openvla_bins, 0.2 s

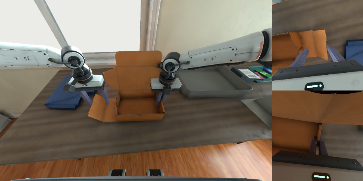R 135 70 530, 0 68 73, 100 -3 2, 9. L -203 64 495, 4 68 73, -100 6 0, 85. Base. Head 0 47. Camera 1278, 0 -68 -73

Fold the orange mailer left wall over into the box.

128 128 128 128 128 128 0 108 129 128 128 128 128 167 128 128 128 128 128
